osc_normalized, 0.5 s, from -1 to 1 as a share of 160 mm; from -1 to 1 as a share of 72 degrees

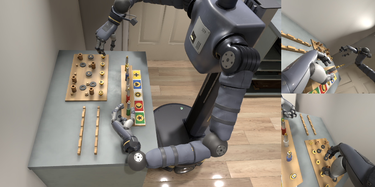R 510 -118 160, -1 1 -100, 86 51 0, 36, tips 15 22 124, 24 72 125, 6 72 125, -10 40 67, -21 39 60. L 466 197 102, -46 -88 8, -88 47 7, 30, tips 15 -24 124, 24 -70 125, 7 -69 125, -10 -41 61, -21 -39 56. Base. Camera 571 695 829, -19 -61 -77, -98 21 8

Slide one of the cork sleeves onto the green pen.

[0.614, 0.341, -0.254, 0.000, 0.000, -0.140, 0.26, 0.000, 0.000, 0.000, 0.000, 0.000, 0.000, 0.000, 0.000, 0.000, 0.000, 0.000, 0.000, 0.000, 0.000, 0.000, 0.022, 0.449, 0.348, 0.118, -0.163, -0.086, 0.37, 0.000, 0.000, 0.000, 0.000, 0.000, 0.000, -0.006, -0.005, -0.001, 0.000, 0.001, 0.013, 0.001, -0.004, 0.007, 0.000, 0.000, 0.000]
